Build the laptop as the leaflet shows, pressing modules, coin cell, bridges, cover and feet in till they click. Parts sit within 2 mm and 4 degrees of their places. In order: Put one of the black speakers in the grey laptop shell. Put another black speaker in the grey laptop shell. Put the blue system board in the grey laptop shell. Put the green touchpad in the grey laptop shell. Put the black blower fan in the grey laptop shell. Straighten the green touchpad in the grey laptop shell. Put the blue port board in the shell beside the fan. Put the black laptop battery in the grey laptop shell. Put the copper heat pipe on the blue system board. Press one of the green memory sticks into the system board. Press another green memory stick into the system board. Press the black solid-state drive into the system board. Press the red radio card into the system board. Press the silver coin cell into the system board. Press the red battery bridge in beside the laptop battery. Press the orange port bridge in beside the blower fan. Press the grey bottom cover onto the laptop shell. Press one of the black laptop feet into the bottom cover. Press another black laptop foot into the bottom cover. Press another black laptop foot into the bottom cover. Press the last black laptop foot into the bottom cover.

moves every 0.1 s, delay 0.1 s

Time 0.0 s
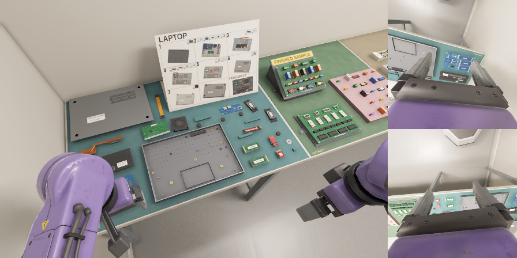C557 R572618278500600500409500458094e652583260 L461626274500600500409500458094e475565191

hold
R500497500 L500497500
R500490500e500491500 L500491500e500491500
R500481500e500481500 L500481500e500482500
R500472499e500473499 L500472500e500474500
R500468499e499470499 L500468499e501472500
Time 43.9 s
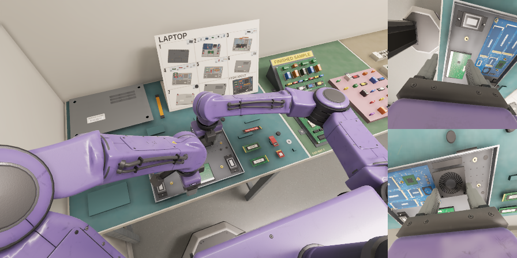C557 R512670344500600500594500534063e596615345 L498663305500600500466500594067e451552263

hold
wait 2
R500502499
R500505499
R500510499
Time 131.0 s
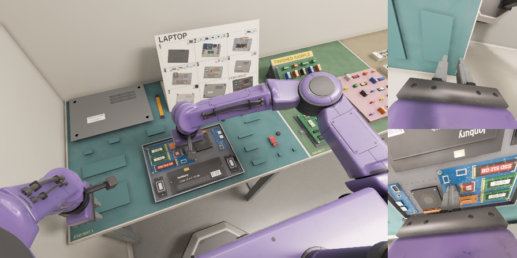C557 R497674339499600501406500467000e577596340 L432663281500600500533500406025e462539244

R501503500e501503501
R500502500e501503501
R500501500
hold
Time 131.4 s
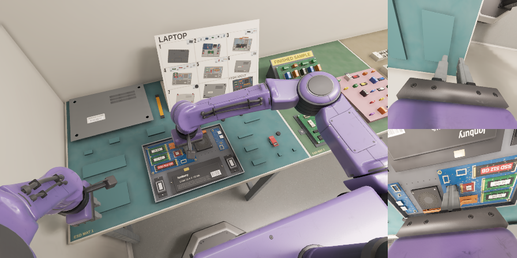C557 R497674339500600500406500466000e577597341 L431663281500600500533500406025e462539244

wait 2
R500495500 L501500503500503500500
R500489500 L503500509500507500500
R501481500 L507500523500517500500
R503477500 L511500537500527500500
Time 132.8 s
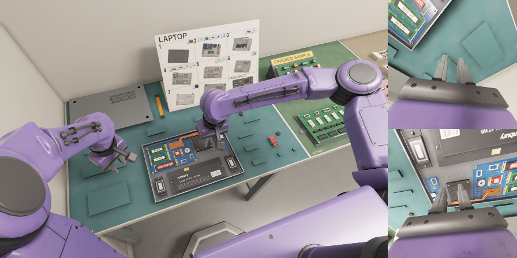C557 R524666344499600501406500466028e609590344 L442663323500600499433499426025e450552264

R585501511e582506478 L516500554501540500500
R585501511e579510471 L512500541501530500500
R585501511e576513464 L508500524501519500500
R583500510e571516458 L504500511
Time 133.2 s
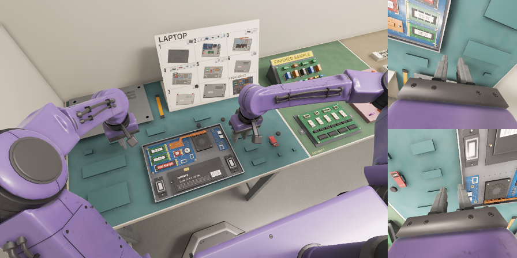C557 R554666350499600501406499466028e636593336 L447663342500600500407500464025e448560272

R576501509e560516457
R565503508e548517460
R546506506 L500500500500500500500
R529510504
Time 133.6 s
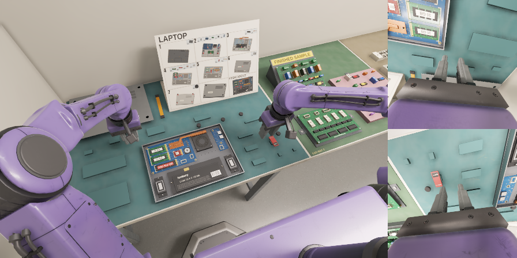C557 R577666354499600501406499466028e654598324 L447663342500600500406500467025e448561273

R514513502 L499500501
R506514501
R502511501
hold
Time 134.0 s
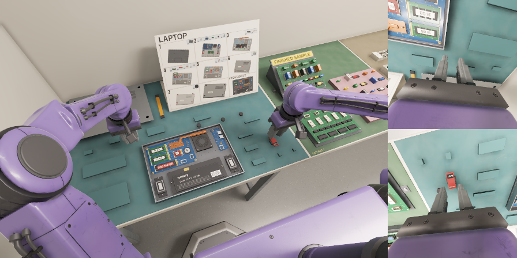C557 R580670354500600500406500466028e656600322 L447663343500600500406500466025e448561273

R500503500
hold
hold
hold
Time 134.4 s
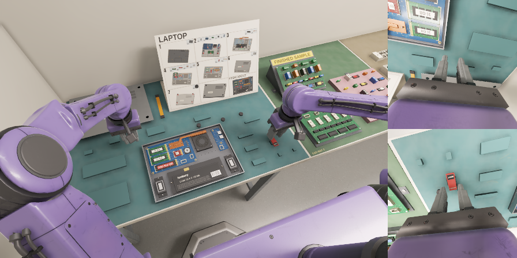C557 R580671354500600500406500466028e656600322 L447663343500600500406500466025e448561273

R500501500
R500503501
R500508501
R499512501
R499513500
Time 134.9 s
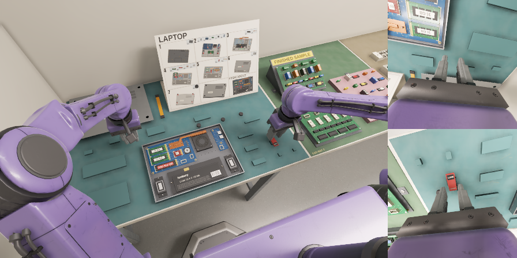C557 R580674355500600500406500466028e656600323 L447663343500600500406500466025e448561273

R500510500
R500506500
hold
R500501500
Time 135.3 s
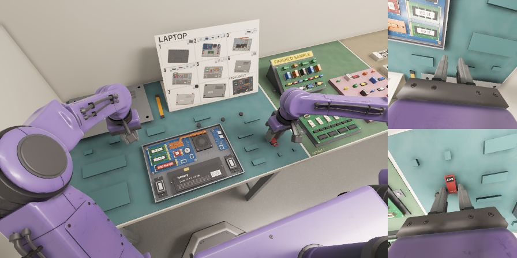C557 R580676355500600500406500466028e655601323 L447663343500600500406500466025e448561273

hold
R500500500499499500472
hold
hold
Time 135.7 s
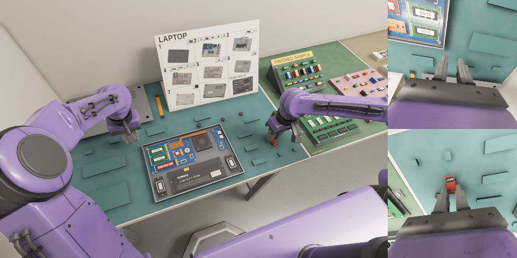C557 R580676355500600500406500466019e655601323 L447663343500600500406500466025e448561273

R500500499500500500500
hold
hold
R500500500
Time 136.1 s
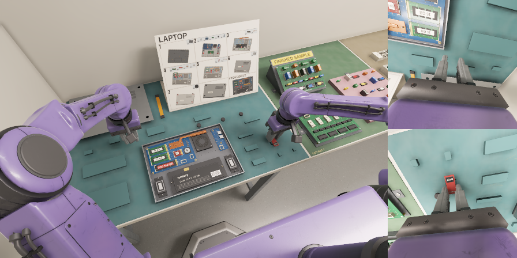C557 R580676355500600500406500466019e655601323 L447663343500600500406500466025e448561273

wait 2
R500494500
R500487500
R499479500
R497474499
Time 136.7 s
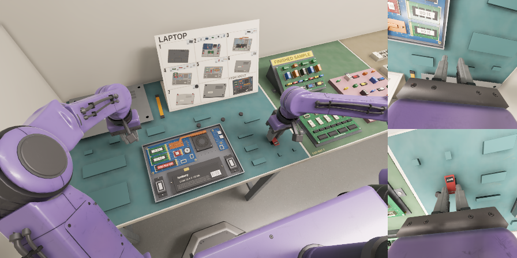C557 R580673355500600500406500466019e656600323 L447663343500600500406500466025e448561273

R489476497
R478481494e488492512
R460490489
R444495485
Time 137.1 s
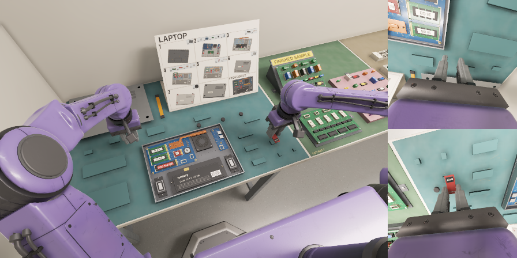C557 R574666353500600500406500466019e652597326 L447663343500600500406500466025e448561273

R431499481500500500500e446483540
R423500479e435483540
R419500477e426487537
R417500477e422488531
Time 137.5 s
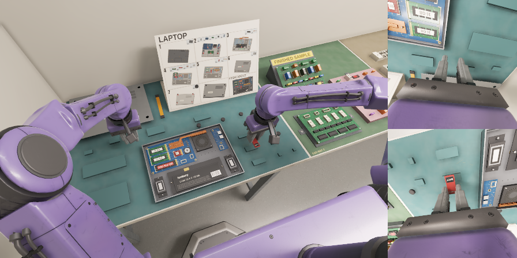C557 R547666345501600500406501466019e632591338 L447663343500600500406500466025e448561273

R417500476e420492524
R417500476e418494516
R417500476e417496508
R417500477e419500501
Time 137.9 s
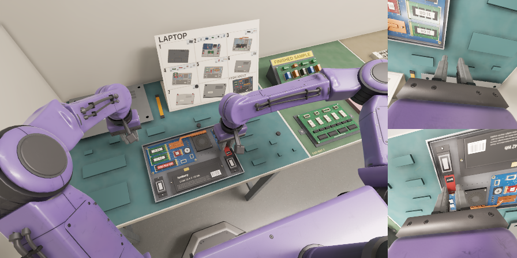C557 R524666337501600500406501466019e604588344 L447663343500600500406500466025e448561273

R421500478e423503495
R428500480e431505490
R442501484e446507489
R458502488e461506490
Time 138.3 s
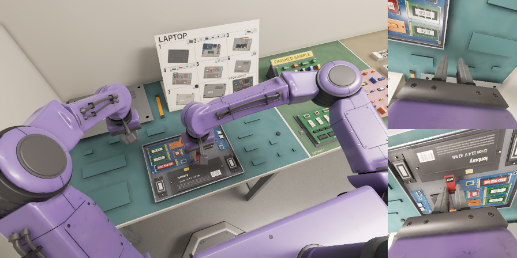C557 R499666328501600500406501466019e580590340 L447663343500600500406500466025e448561273

R475504493e477507494
R488507497
R496509500
R499508501
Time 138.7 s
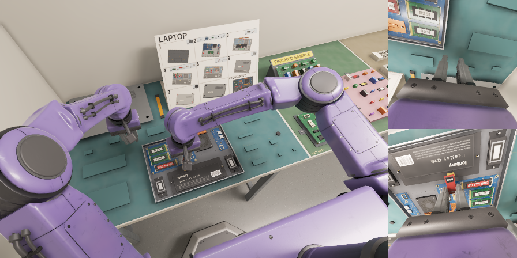C557 R494668327500600500406500466019e574592338 L447663343500600500406500466025e448561273

R500506501
hold
R500501500
hold
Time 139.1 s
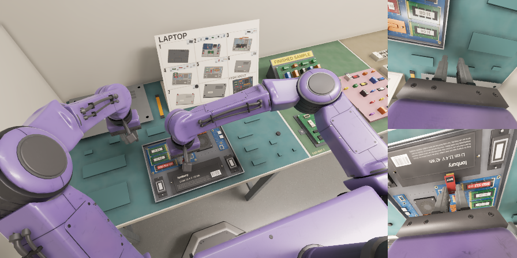C557 R494669327500600500406500466019e574592339 L447663343500600500406500466025e448561273

hold
R500503500501501500500
R500507500
R500513500
R500517500
R500519500e499513502
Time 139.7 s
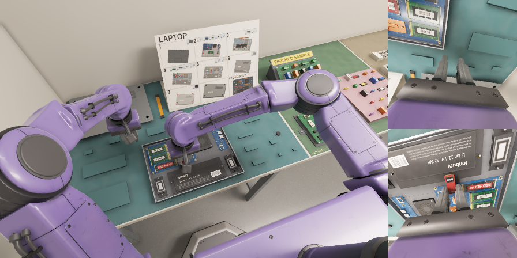C557 R494674327500600501406500467019e573594338 L447663343500600500406500466025e448561273

R500518500
R500515499
R500515499
hold
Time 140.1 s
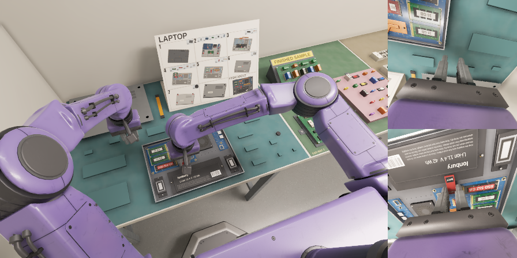C557 R494674327500600501406500467019e573595339 L447662342500600500406500467025e448560273

hold
R500511499
R500507499
R500504499
R500500499
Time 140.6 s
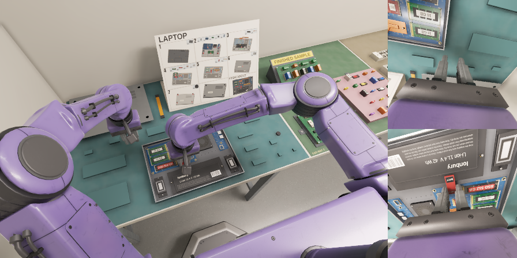C557 R494674327500600501406500467019e573595339 L447663342500600500406500467025e448561273

hold
hold
hold
R500500499500500500510 L506500507
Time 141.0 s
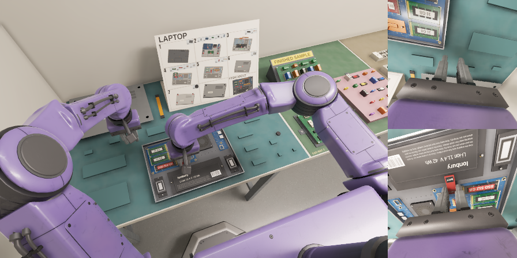C557 R494674327500600501406500467019e573595339 L447663343500600500406500466025e448561273

R500499499500500500506 L513500517500501500500
R500493500 L526500536500502500500
R501487501 L536500553500502500500
R502478502e505490500 L545502564500503500500
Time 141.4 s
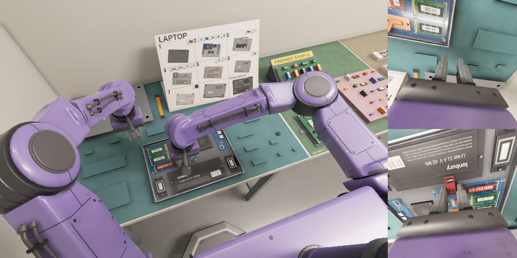C557 R494672327500600501406500467025e573593338 L453663352500600500405500468025e453564281

R504474503e507488500 L548504567500503500500
R510474507e513488502 L546510563
R518479513e521488504 L540516554501502500500
R533487524e536494509 L527521537
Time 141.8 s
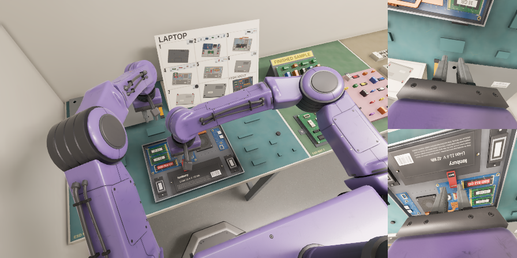C557 R496664329500600501406500467025e577589339 L466665374500600499404499471025e464579296

R546494534500500500475e548498511 L515522520
R558498542e558501511 L505518508
R564500546e563504508 L501513502
R568500549e564506504
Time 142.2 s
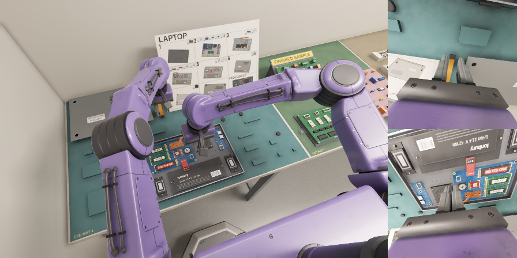C557 R510663340499600501406500467000e595589343 L470671379500600500404500471025e468587300

R569501549e563507499
R569501550e560508495 L500501500
R569501550e557508491
R569500550e552510489
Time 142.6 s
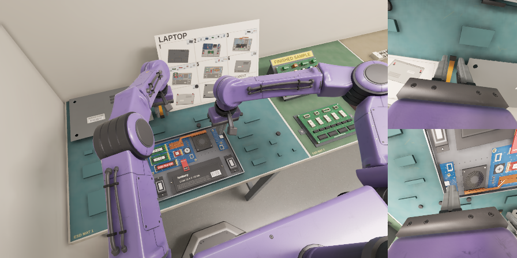C557 R532663357499600501406499467000e616592343 L470672379500600500404500471025e468588300

R569500550499500499500e547510487
R566500548e540511487
R561500544
R549500536
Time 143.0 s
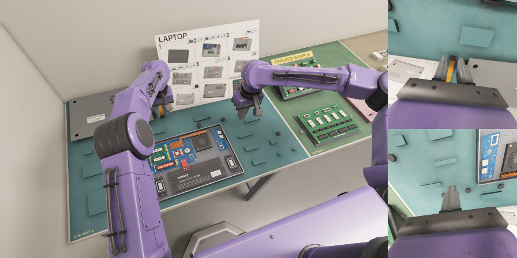C557 R555663377499600500406499467000e630595340 L470672379500600500404500471025e468588300

R537500526
R522500516501499499500
R511500508
hold
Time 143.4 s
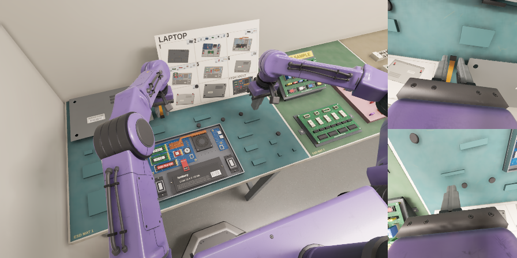C557 R565663384500600500406500466000e634596338 L470672379500600500404500471025e468588300

hold
hold
L499502500
L498504500
L498508500500501499500
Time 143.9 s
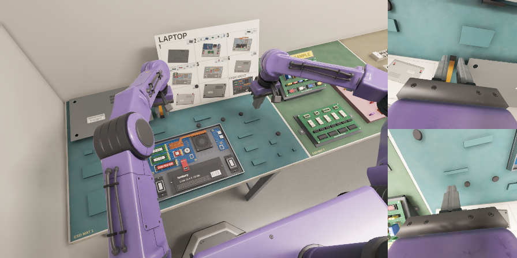C557 R565663384500600500406500466000e634596338 L470673379500600500404500471025e468588300

L498512500
L499513500
L499511500500500500500
L500507500
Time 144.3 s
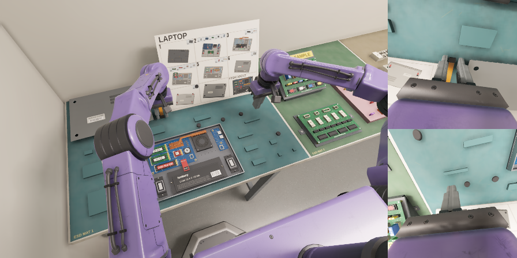C557 R565663384500600500406500466000e634596338 L469677379500600500404500472025e468591301

hold
hold
hold
L500500500500500500485
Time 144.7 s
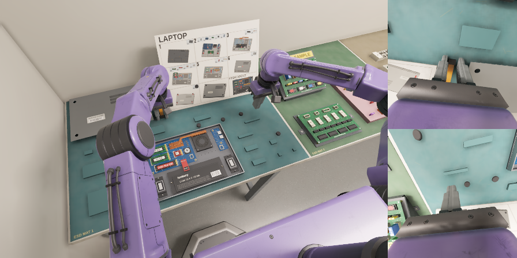C557 R565663384500600500406500466000e634596338 L469677379500600500404500472025e468591301

hold
hold
hold
hold
L500500500500500500494
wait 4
Le496502499
Le490505498
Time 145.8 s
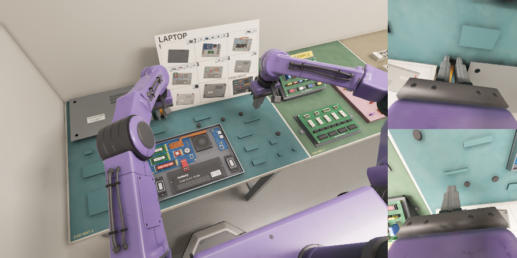C557 R565663384500600500406500466000e634596338 L469678379500600500404500472016e468591301

Le484509497
Le482512497
L500500500e482514497
Le483516497
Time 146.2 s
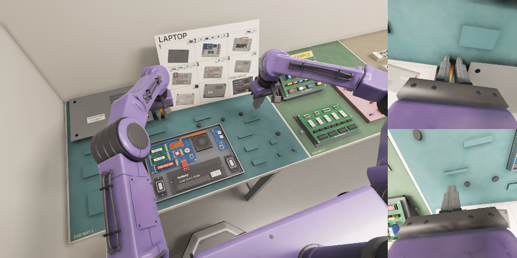C557 R565663384500600500406500466000e634596338 L470677379500600500404500472016e463595300

L500498500e485515498
L499494500e489508497
L499487500e493499497
L501478499500499500500e496490497
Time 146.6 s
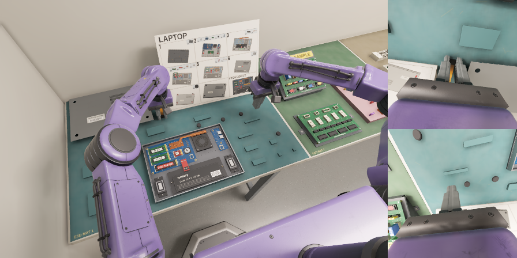C557 R565663384500600500406500466000e634596338 L469676379500600500404500472016e459598299

L504472497500497500500
L513473491500490500500
L524477484500482500500
L539486474500470500500
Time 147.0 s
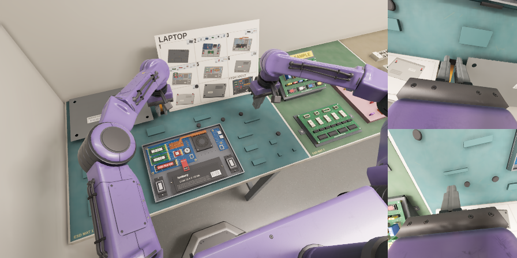C557 R565663384500600500406500466000e634596338 L473668377500600501407500463016e457591297

L551493466499460500500e506465491
L560498459499453499500
L564500457499449499500
L564500456500448499500
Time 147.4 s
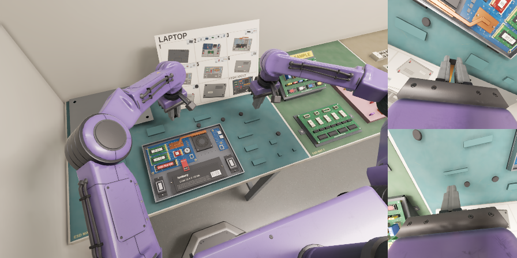C557 R565663384500600500406500466000e634596338 L489666368500600500429500429016e461579294

L565500455499447500500e539463492
L564500455499447500500e544466490
L564500456499448500500e549469489
L559500459500451500500e550473487
